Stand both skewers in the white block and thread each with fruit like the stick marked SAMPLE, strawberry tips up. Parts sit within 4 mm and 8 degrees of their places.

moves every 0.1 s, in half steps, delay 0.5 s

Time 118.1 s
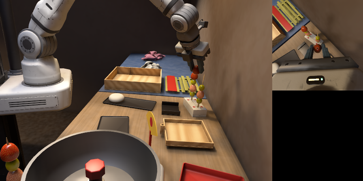C520 R566549449539583540571500430029e467450444

hold
hold
hold
R514500513501500502500
R529504527500500504500
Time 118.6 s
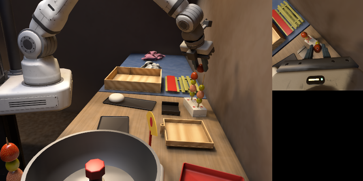C520 R569549451540582541572500430029e468451445

R534510533500500504500
R528514529500500504500
R514516518
R504522505
R499534498
R497544499
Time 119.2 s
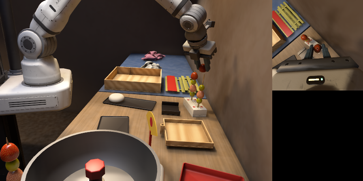C520 R574550456538583541571502430029e472454446

R498546501
R498538501
R497522499
R497510499
hold
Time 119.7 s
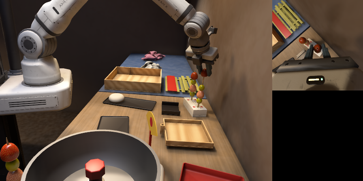C520 R575558458537584541571502430029e476459447

hold
hold
hold
hold
R496500500
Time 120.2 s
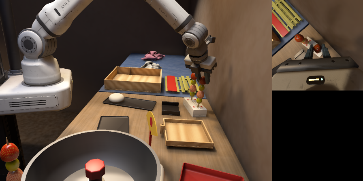C520 R575564458537583541572502430029e478461447

R491502499501500497500
R490502498500500496500
R490502498498500496500
R494502501499500498500
R498500501
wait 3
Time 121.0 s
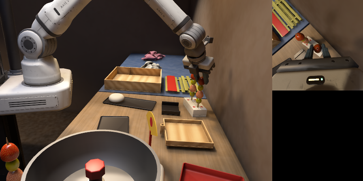C520 R573564458539583541571501430029e477460446

hold
hold
R498500501
hold
R497498499
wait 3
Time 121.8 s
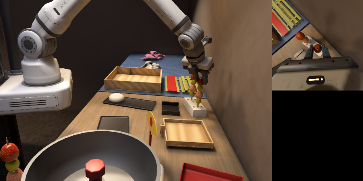C520 R573565458539583541572500430029e477459446

hold
hold
hold
R500500500500500500511
hold
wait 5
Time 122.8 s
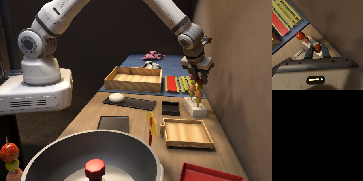C520 R573565458539583541572500430029e477459446

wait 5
R488486488
R476470473501500497521
R464448461506500493500
R458434457509500492500
R458426457512500488500
R461428460514500487500
R470444470511498491500
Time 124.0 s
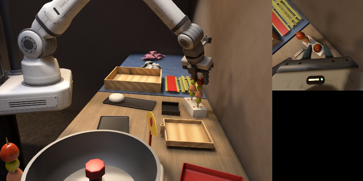C520 R571563456539582541571500430040e474457445

R481464480508498494500
R492484491
hold
R500500500500500500500
hold
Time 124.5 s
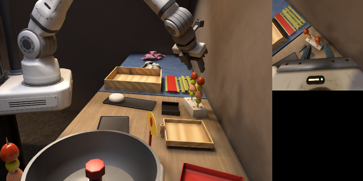C520 R560545445547574548571500430054e460446440

hold
hold
hold
hold
hold
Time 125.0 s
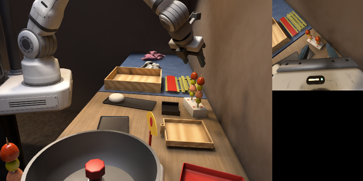C520 R559542443548571550572501430061e459446439

hold
hold
hold
hold
hold
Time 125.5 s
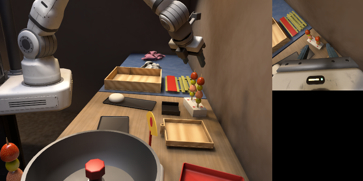C520 R559542443548571550572501430061e459446439

done
